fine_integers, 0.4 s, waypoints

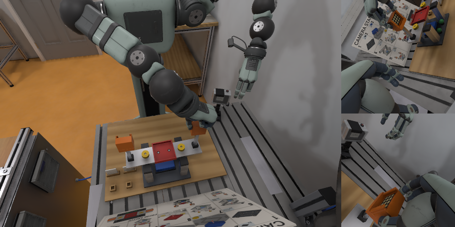R 566 103 234, -4 0 -100, 5 100 -1, 25, tips 14 13 104, 13 64 105, 5 38 52, -9 36 47. L 436 294 225, 0 1 -100, -86 52 0, 44, tips 13 -11 104, 20 -68 105, 5 -68 105, -8 -34 55. Base. Camera 844 -40 635, -65 13 -75, 20 98 0
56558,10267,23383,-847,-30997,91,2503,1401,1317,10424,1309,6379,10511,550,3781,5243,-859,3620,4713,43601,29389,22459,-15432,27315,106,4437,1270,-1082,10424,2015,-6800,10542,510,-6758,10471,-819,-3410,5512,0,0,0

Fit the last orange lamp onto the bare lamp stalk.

56562,10203,22567,-848,-31005,92,1098,1559,3385,9948,1441,4367,10016,550,3783,5234,-856,3533,4707,43597,29373,22469,-15430,27311,101,4456,1302,-1071,10418,2013,-6820,10543,508,-6777,10475,-817,-3410,5522,-17,-8,3
